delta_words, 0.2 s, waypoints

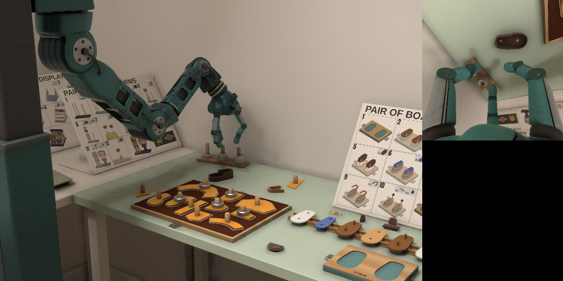R 39 478 1738, 5 100 8, -100 5 5, 49, tips 0 -33 153, 28 16 153, -29 17 152. Base. Camera 1349, 0 27 96, 100 1 0

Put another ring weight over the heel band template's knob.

R left 8 down 10 away 92 tipaway 2 ccw 3 tipright 1 close 1t500500500i500500500m501500500 B499500500
